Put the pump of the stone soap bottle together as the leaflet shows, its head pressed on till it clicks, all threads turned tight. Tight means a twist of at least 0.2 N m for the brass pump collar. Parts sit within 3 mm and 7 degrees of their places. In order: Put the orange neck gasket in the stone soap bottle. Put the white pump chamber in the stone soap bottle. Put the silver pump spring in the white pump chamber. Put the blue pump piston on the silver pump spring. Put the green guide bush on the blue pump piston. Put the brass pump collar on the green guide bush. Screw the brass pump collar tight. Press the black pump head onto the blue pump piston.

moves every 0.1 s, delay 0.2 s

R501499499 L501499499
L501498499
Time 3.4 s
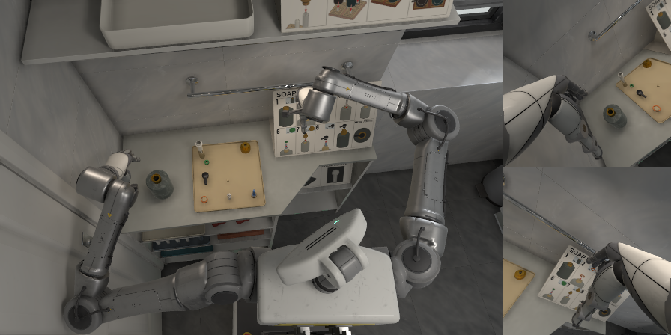C566 R534758412500600500501500600103t509490633i525612635m507613635r489613631e620721375 L398766359500600500500500400104t509510633i525388635m506387635r489387631e385762260

R501500498 L501496499
Re500499501 L501493499e500494501
L501490498e500490500
Re500495501 L502488498e500488500
Re500496501 L502486498e500487501
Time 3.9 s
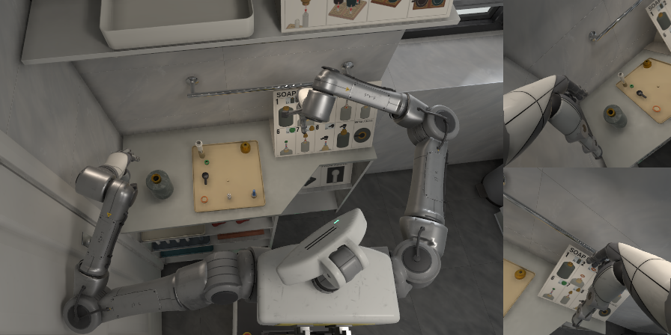C566 R534759411500600500501500600103t509490633i525612635m507613635r489613631e620721375 L398764359500600500500500400104t509510633i525388635m506387635r489387631e385761260

Re500494501 L501484499e500484502
Re500494500 L501483499e499483501
R501500499e500493500 L501480499e499481502
Re500493500 L501478499e499479502
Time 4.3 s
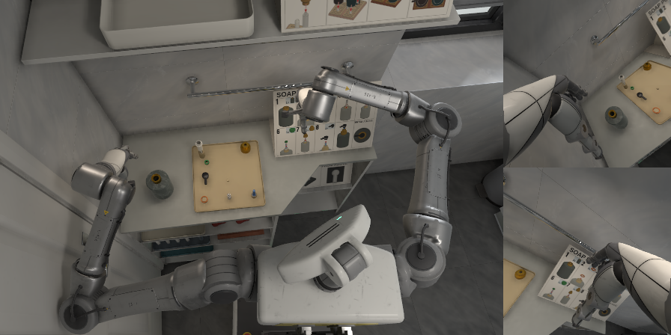C566 R534759411500600500501500600103t509490633i525612635m507613635r489613631e621718375 L398759359500600500500500400104t509510633i525388635m506387635r489387631e385755260

Re500492500 L501478499e500479502
Re500492500 L501478498e500479501
Re500492500 L501477499e500477501
Re500492500 L502477499e499477501
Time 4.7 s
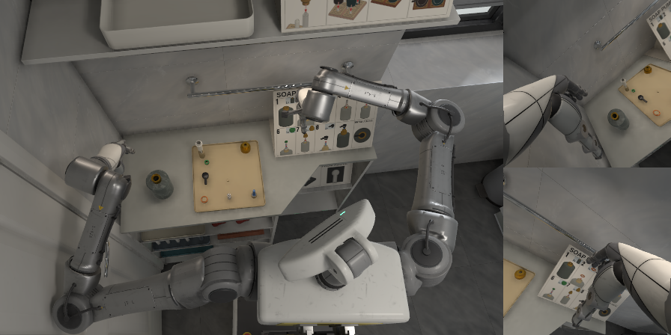C566 R534759411500600500501500600103t509490633i525612635m507613635r489613631e621715375 L398750359500600500500500400104t509510633i525388635m506387635r489387631e385747260

Re500492500 L502477499e499478501
Re500492499 L501478498e500479501
Re499491499 L501480498e500480500
Re499492499 L501481499e500480501
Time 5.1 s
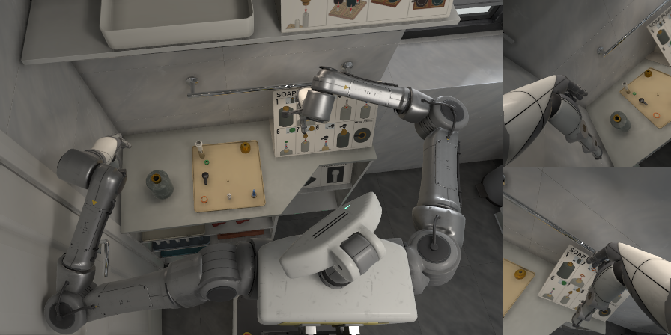C566 R534759411500600500501500600103t509490633i525612635m507613635r489613631e621711375 L398742359500600500500500400104t509510633i525388635m506387635r489387631e385737260

R501498499e499493499 L501483499e500483501
Re499494499 L501484499e500485501
L502487498e499487500
Re499496500 L502489498e499490501
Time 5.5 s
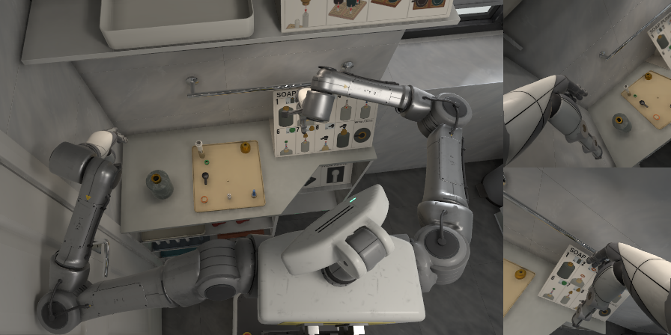C566 R534758412500600500501500600103t509490633i525612635m507613635r489613631e621707374 L398733359500600500500500400104t509510633i525388635m506387635r489387631e385729260

L501492499e499493502
L501494499
hold
hold
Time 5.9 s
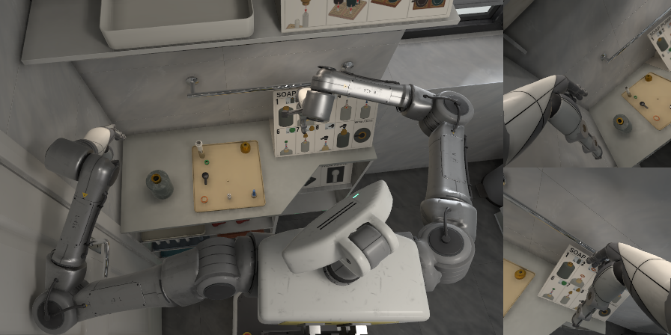C566 R534759412500600500501500600103t509490633i525612635m507613635r489613631e621705374 L398729359500600500500500400104t509510633i525388635m506387635r489387631e385725260

hold
Li499500500m500503500
Li497500500m499521497r499514501
Li494500500m499551481r499542493
Li493500500m500558455r500564464
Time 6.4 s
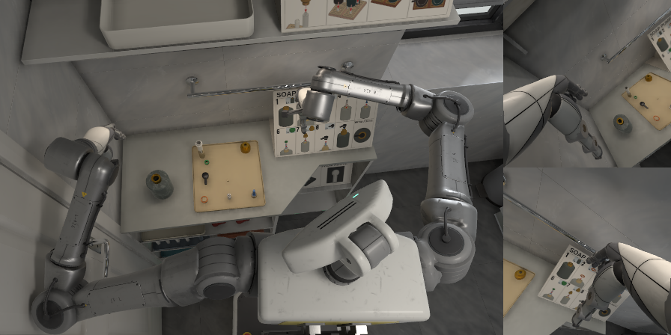C566 R534759412500600500501500600103t509490633i525612635m507613635r489613631e621705374 L398728359500600500500500400104t509510633i525387635m506388635r489387631e385725260

Lm501538452r501549446
Lm501513468r502523455
Lm501501489r501504480
Lm500500496r501501493
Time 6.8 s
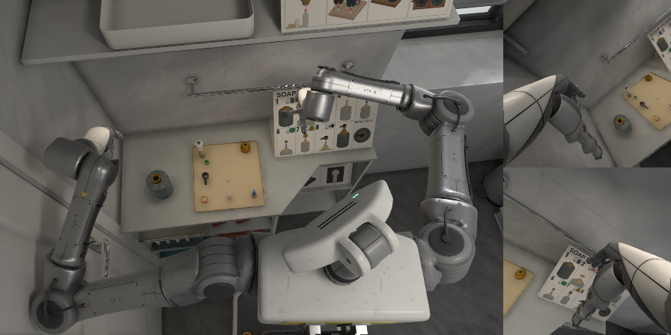C566 R534759412500600500501500600103t509490633i525612635m507613635r489613631e621705374 L398728359500600500500500400076t509510633i518388634m506448601r488447608e385725260

Lt500497500i499501500r500500495
L503505499500502500500t501494501i500504501
L505513499501504500500t502492500i500507500
L507525499501505500500t502491500i500507499
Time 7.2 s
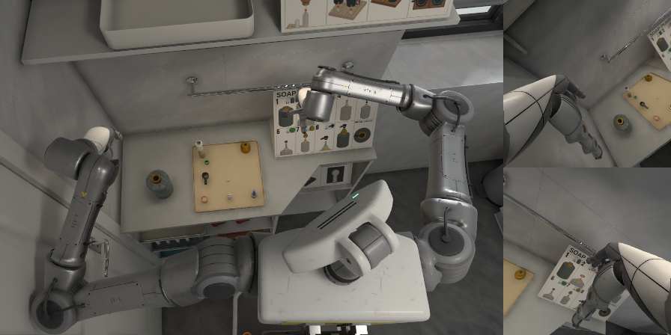C566 R534759412500600500501500600103t509490633i525612635m507613635r489613631e621705374 L398728359500600500500500400073t509510633i517389635m507453581r489457574e385725260

L510537499500506500500t502490500i500507499
L513545499501507500500t502490500i500507499
L515550500501508500500t502489500i500509500
L517552500501508500500t502489500i500510500
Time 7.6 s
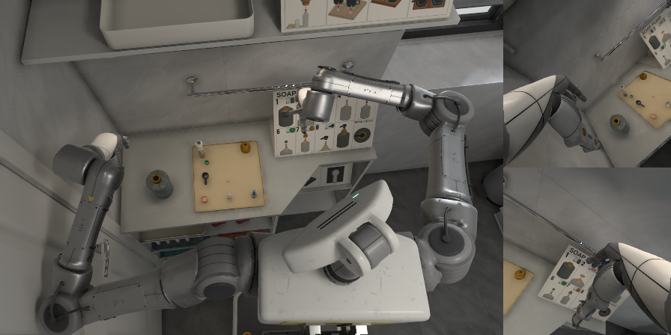C566 R534758412500600500501500600103t509490633i525612635m507613635r489613631e621705374 L401739359501600500492500400055t511498634i516401635m506453580r489457572e388731257

L518551500501507500500t501495500i500506500
L519551500501507500500t501497500i500505500
L520551501501507500500t501498500i500505500
L522550501501507500500e520528498
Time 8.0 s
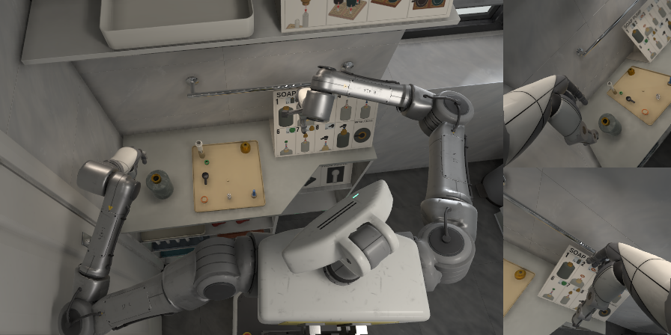C566 R534758412500600500501500600103t509490633i525612635m507613635r489613631e621705374 L407759360501600501482501402038t513486634i517411635m506453580r489457572e394742253

L524549502501507500500
L527547503501507500500t500498500
L531545503501507500500t499500500i500503500
L534542505501507500500t500502500i499500500
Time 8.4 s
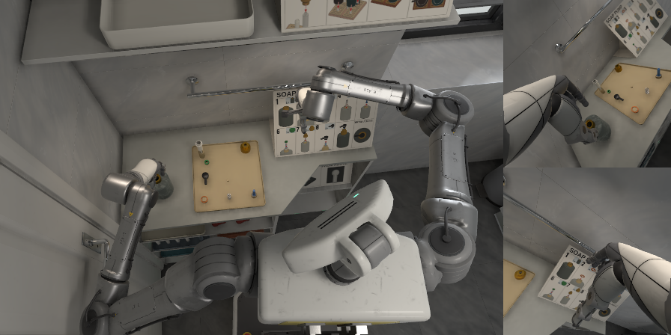C566 R534758412500600500501500600103t509490633i525612635m507613635r489613631e621705374 L417784361501600502470502404033t513483634i517416635m506453580r489457572e402753251

L537540506502507500500t500499500
L537540507502506500500i500499500e525528510
L535541507501505500500e526527511
L530544507501505500500e523522511
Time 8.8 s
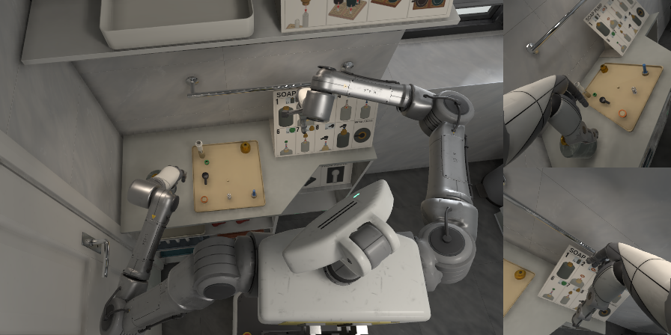C566 R534758412500600500501500600103t509490633i525612635m507613635r489613631e621705374 L431803364501600503460503408033t513484634i516417635m506453580r489457572e410764253

L524548505501505500500e521518509
R501499498 L515545502501504500500e517514507
L508538500500503500500e511509505
L504528499500502500500e507506505
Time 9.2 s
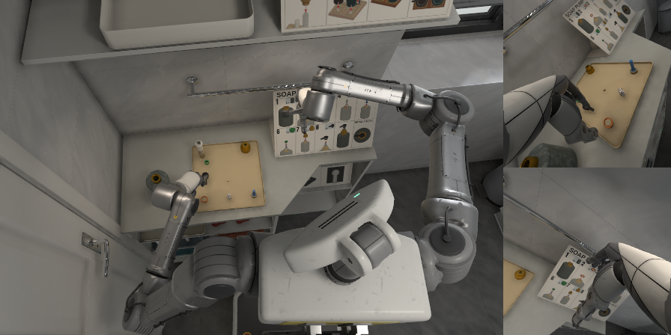C566 R534758412500600500501500600103t509490633i525612635m507613635r489613631e621705374 L444823367502600503453504412031t513482634i516417635m506453580r489457572e420773257

L501518500501502500500e504504504
L501510499e502502503
hold
hold
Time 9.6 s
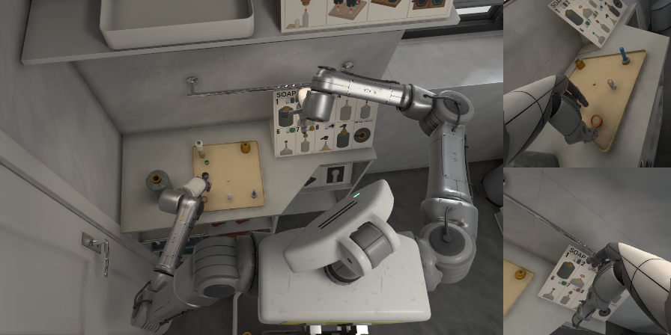C566 R534758411500600500501500600103t509490633i525612635m507613635r489613631e621705374 L446837367502600503450504414031t513482634i516417635m506453580r489457572e424776259

L500499499
hold
hold
hold
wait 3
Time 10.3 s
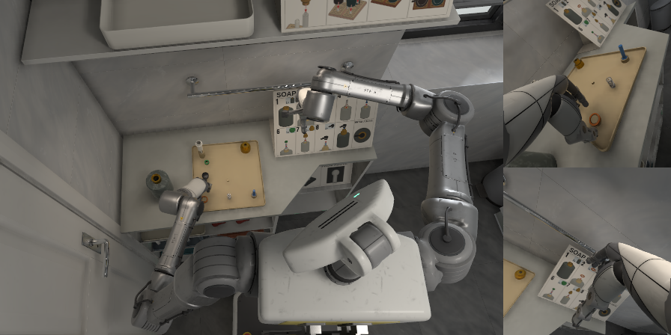C566 R534758411500600500501500600103t509490633i525612635m507613635r489613631e621705374 L446838367502600504449504414031t513482634i516417635m506453580r489457572e424776259

hold
L501498498
L502498498
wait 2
L501501500
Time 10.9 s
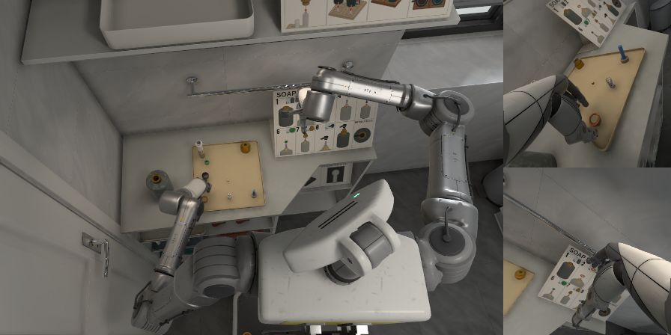C566 R534758411500600500501500600103t509490633i525612635m507613635r489613631e621705374 L446838367502600504449504414031t513482634i516417635m506453580r489457572e424776258

L500504500t501497500i500504500
L500507499t501496500i500505500
L501509499i500505500
L501508500t501497500i500505500
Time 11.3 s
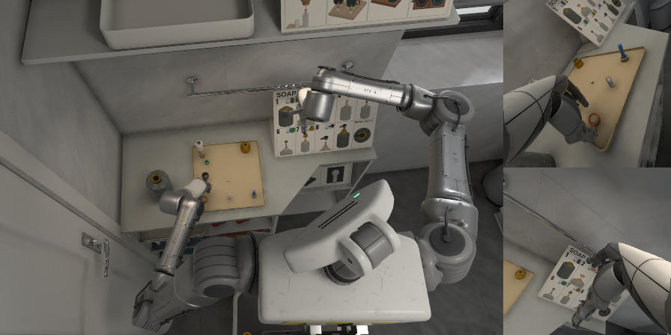C566 R534758411500600500501500600103t509490633i525612635m507613635r489613631e621705374 L446839367502600504449504414028t514480634i516419635m506453580r489457572e424776259

L501506499i499505500
L501504499t500497501i499505500
L501503499i500505500
L501501499500499500500t500496500i500505500
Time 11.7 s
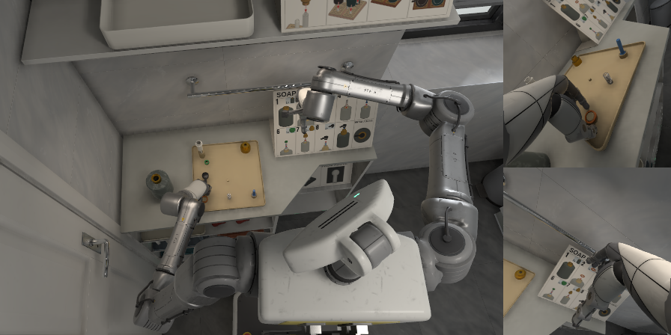C566 R534758411500600500501500600103t509490633i525612635m507613635r489613631e621705374 L446843367502600504449504414022t514477634i516425635m506453580r489457572e425777259

Lt501494500i500505500
Li500505500
Lt501495500i501506500
L501498499500501500500t500498499i500504499
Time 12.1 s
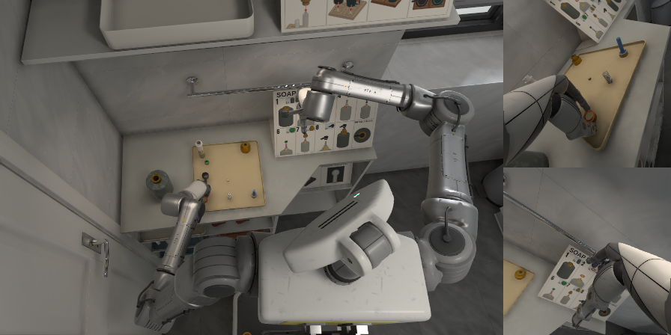C566 R534758411500600500501500600103t509490633i525612635m507613635r489613631e621705374 L446843367502600504450504413014t515472634i516430636m506453580r489457572e426778259

L501497499t500495499i500506498m500500498r500499497
L501493499m500500496r500500497
L500487499t501493499i501507499r500500497
L496479500i501506499m500500497r500500497
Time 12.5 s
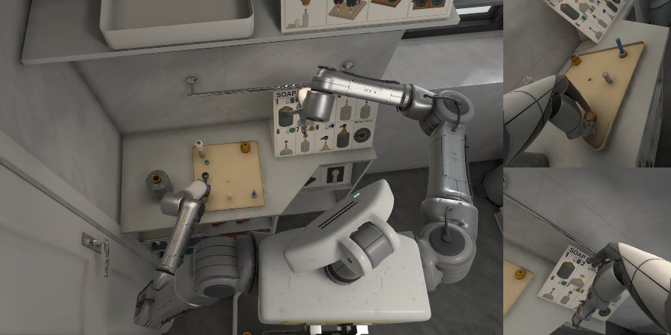C566 R534758412500600500501500600103t509490633i525612635m507613635r489613631e621705374 L446843367502600504449504414013t515471634i516432636m507453579r489456570e425777259

L491472501m500500497
L483465503
L475461505m500500498r500499498e477484506
L471459508e475481509
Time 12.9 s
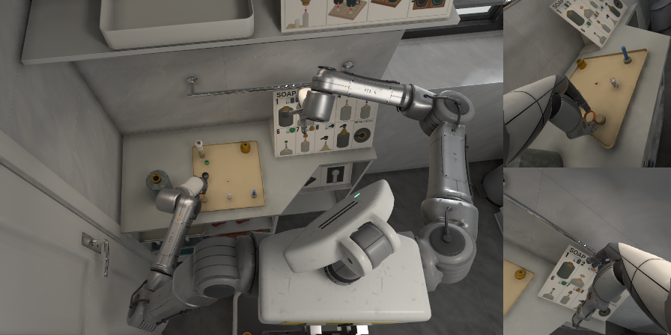C566 R534758411500600500501500600103t509490633i525612635m507613635r489613631e621705374 L443833368502600504449504414013t515471635i517432636m507453574r489456566e421775259

L469460510
L467466511500499500500
L465475512
L461484512
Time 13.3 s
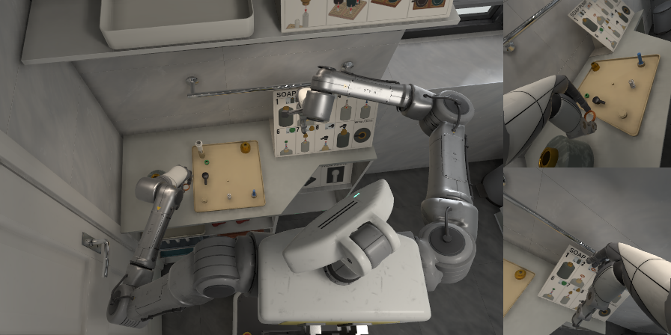C566 R534758411500600500501500600103t509490633i525612635m507613635r489613631e621705374 L430816372502600504449504414013t515471635i517432636m507452573r489455565e411766262

L456490512
L459495509
L466498507
L478501504
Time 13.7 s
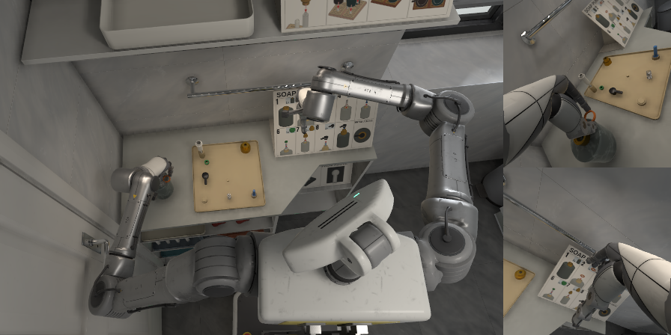C566 R534758411500600500501500600103t509490633i525612635m507613635r489613631e621705374 L412811377502600504450504413013t515471635i517432636m507452573r489455565e401757267

L487502502
L494501500
hold
hold
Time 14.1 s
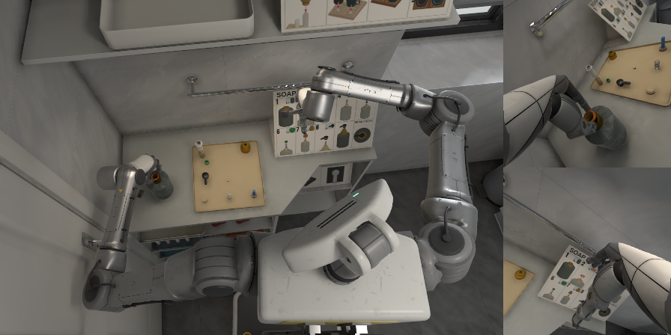C566 R534758411500600500501500600103t509490633i525612635m507613635r489613631e622705374 L403812379502600504450504413013t515471635i517432636m507452573r489455565e398754270

R501499499
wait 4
L501500500
L501502500
L501503500
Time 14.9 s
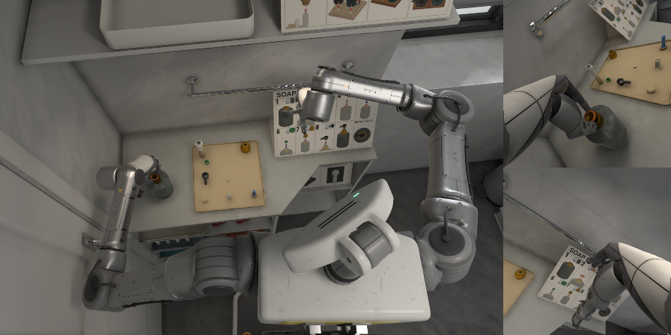C566 R534758412500600500501500600103t509490633i525612635m507613635r489613631e621705374 L403812379502600504450504413013t515471635i517432636m507452573r489455565e398754270

L502503500
hold
L501500499
hold
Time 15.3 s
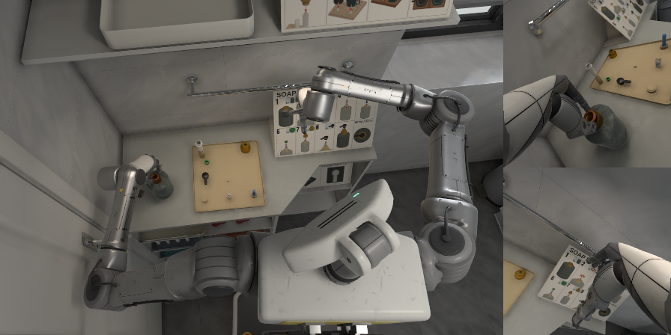C566 R534758412500600500501500600103t509490633i525612635m507613635r489613631e621705374 L403814380502600504450504413013t515471635i517432636m507452573r489455565e399755271

hold
Lt501495499i501505499
L501500499t500498500i500502500
Lt500501500i500499500
L501500499
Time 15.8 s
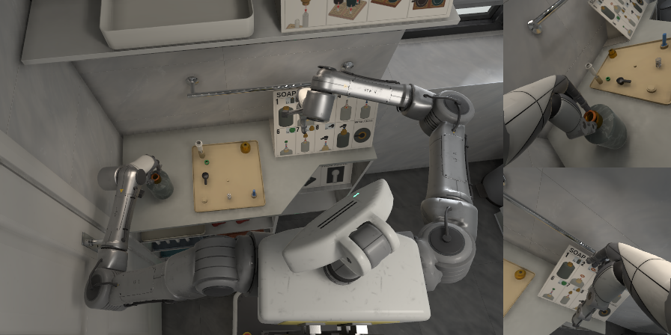C566 R534758412500600500501500600103t509490633i525612635m507613635r489613631e621705374 L403814380502600504450504413013t515471635i517432636m507452573r489455565e399755271

Lt500501500i500499500
Lt500501500
L501498499t499503500i499497500
L502495499t499507499i500492499m500500502r500501502
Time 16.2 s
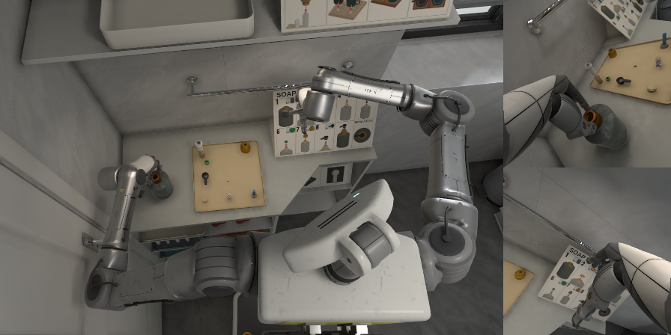C566 R534758412500600500501500600103t509490633i525612635m507613635r489613631e621705374 L403814380502600504450504413015t515473635i517430636m507453573r489455565e399755271

L503491500t499510499i500490499r500501504
L506486502t499505500m500500502r500501505e500501504
L514481508500499500500t500501500m500500502r500500504
L523478515500498500500t500498500m500500505
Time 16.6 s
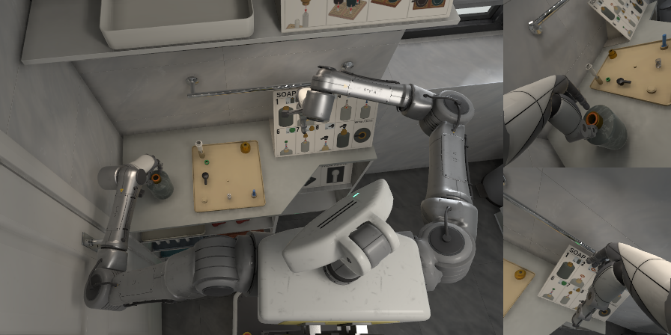C566 R534758412500600500501500600103t509490633i525612635m507613635r489613631e621705374 L403813380502600504450504413025t514479634i517423636m507453575r489456567e399754271

L529477522500497500500t500498500
L533478526500497500500m500500503r500500501
L535483529500497500500t500499500
L534489532500497500500
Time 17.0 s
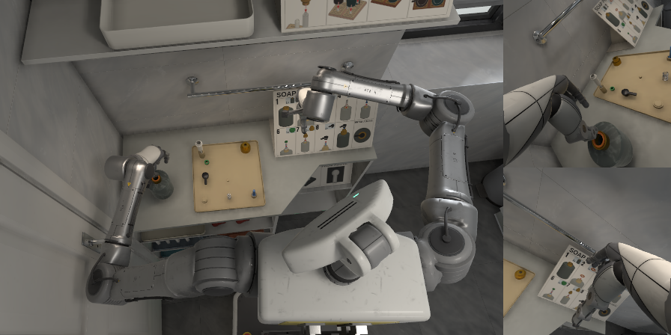C566 R534758411500600500501500600103t509490633i525612635m507613635r489613631e622705374 L412804386502600504453504412027t514480634i517419635m507453579r489456571e399756276

L532498534501496500500
L531507534501496500500
L531513533501496500500
L529516530501496500500
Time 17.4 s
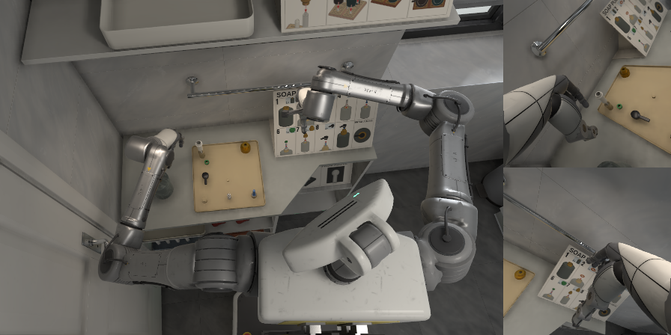C566 R534758412500600500501500600103t509490633i525612635m507613635r489613631e621705374 L426800400502600503457504410027t514479634i517419635m507453580r489456571e404761290

L524516524501496500500
L518515518501497500500
L512512510501498501500
L507509505501498501500
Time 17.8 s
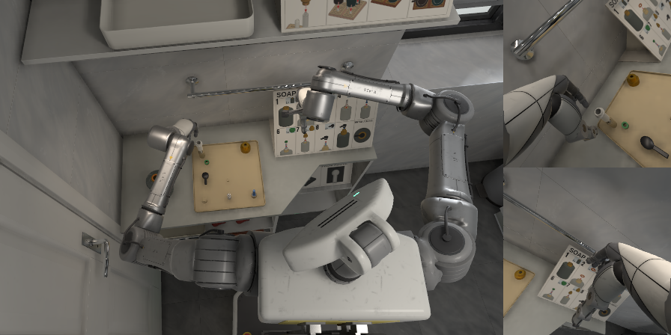C566 R534758412500600500501500600103t509490633i525612635m507613635r489613631e621705374 L437807414502600503463504407027t514479634i517419635m507453580r489456571e414767303

L504505501
hold
L501499499
hold
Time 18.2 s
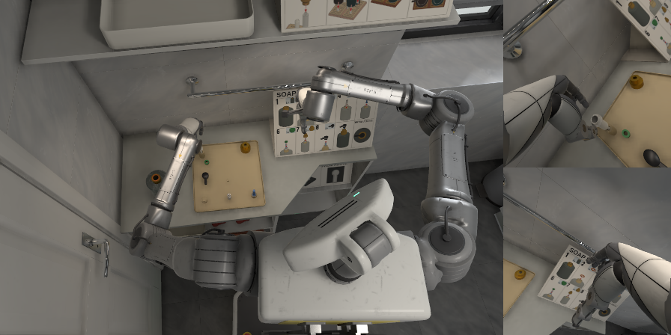C566 R534758411500600500501500600103t509490633i525612635m507613635r489613631e621705374 L441811417501600504465504406027t514479634i517419635m507453580r489456571e418770306

hold
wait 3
L501503499t501497500i500503500
L500507499t501495500i500505500
L500509499
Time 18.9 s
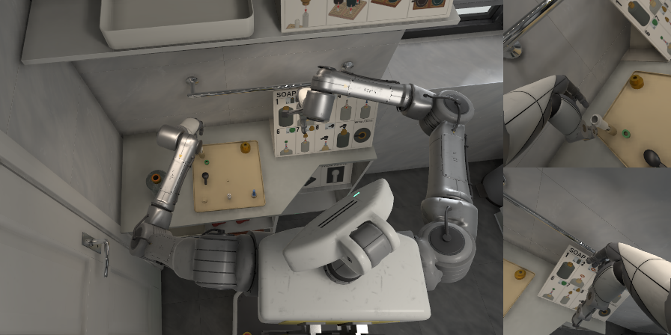C566 R534758412500600500501500600103t509490633i525612635m507613635r489613631e621705374 L441811417501600504465505406027t514479634i517419635m507453580r489456571e418770306

L501508498t501496500i500505500
L501507498t500497500i499505500
L501505499t500497500i499505500
L501502499500499500500t501496500i500505500
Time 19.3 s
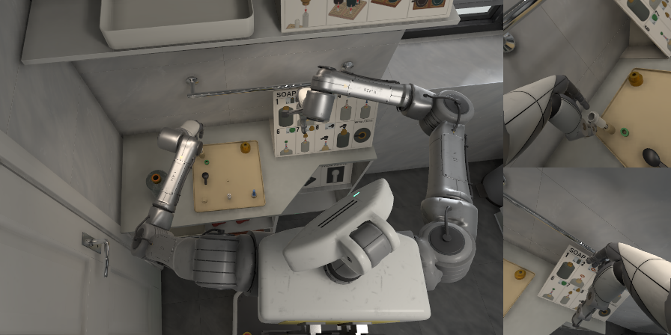C566 R534758412500600500501500600103t509490633i525612635m507613635r489613631e621705374 L441815417501600504465504406019t515474634i517424635m507453580r489456571e419771305

Li501506500
Lt501496500i501506500
L501498499500501500500t500496500i500506500e504501503
L501498499500500500500i500506500e504502503
